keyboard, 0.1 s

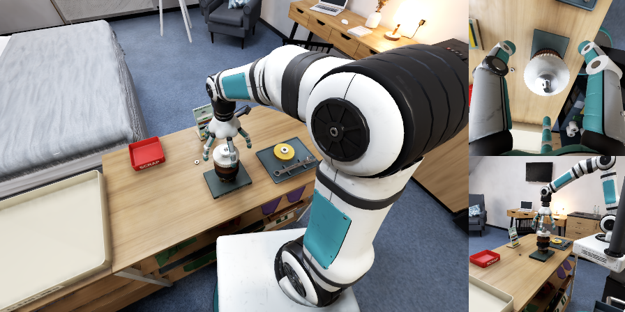R -31 569 461, 0 100 0, -27 0 -96, 156, tips 0 -86 147, 82 -27 147, 50 69 147, -51 70 147, -82 -26 147. Base. Head -5 54. Camera 821, 0 81 59, 100 0 0

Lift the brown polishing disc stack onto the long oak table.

> f18 x18 thumb 0 3 0 index -4 1 0 middle -2 -3 0 ring 2 -3 0 little 3 1 0
